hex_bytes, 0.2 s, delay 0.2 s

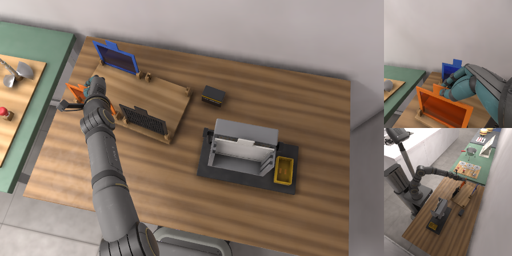R -308 757 412, -61 72 32, 37 -9 92, 1, tips 13 31 104, 18 44 106, 3 45 105. Base. Camera 923, 0 94 35, 100 0 0

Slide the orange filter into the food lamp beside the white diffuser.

82E8047D1800800800FFF80080C7F88008008008007F17FE800800800
